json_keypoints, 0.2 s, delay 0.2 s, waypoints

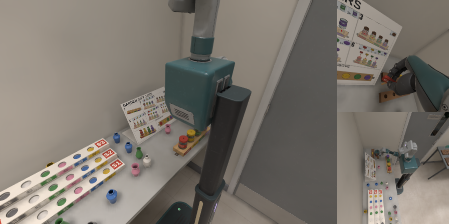R 403 -385 190, 9 -2 -100, 90 -42 9, 2, tips 15 38 124, 24 55 125, 7 54 125, -10 43 56, -22 42 51. Base. Camera -242 503 780, 55 -65 -53, -75 -66 3
{"arm": {"points": [392.2, -382.4, 309.4, 393.6, -380.5, 188.9, 413.1, -389.7, 191.0], "thumb": [14.9, 37.7, 123.9], "index": [24.0, 54.7, 125.1], "middle": [6.6, 54.2, 125.4], "ring": [-10.5, 42.7, 56.0], "little": [-22.1, 42.3, 51.0]}, "base": [0.0, 0.0, 0.000]}

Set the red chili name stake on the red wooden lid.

{"arm": {"points": [393.6, -382.3, 309.0, 395.5, -380.7, 188.6, 413.6, -389.1, 190.4], "thumb": [17.8, 57.2, 115.9], "index": [21.9, 45.9, 121.5], "middle": [5.5, 44.2, 120.4], "ring": [-9.8, 42.3, 56.4], "little": [-21.3, 41.1, 52.2]}, "base": [-22.0, -5.9, 0.054]}
